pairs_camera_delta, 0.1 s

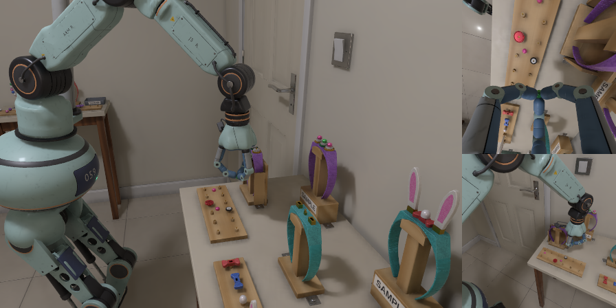R 19 62 882, 2 92 38, 100 -1 -3, 7, tips 0 -11 133, 11 5 132, -9 5 132. Base. Camera 526, -1 -92 -39

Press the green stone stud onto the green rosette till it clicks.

position x=+13 y=-42 z=+24 rotation rx=+0.1 ry=-4.6 rz=-1.6 grip=-7 thumb thumb_x=+0 thumb_y=+6 thumb_z=-4 index index_x=-9 index_y=-4 index_z=-6 middle middle_x=+8 middle_y=-6 middle_z=-7
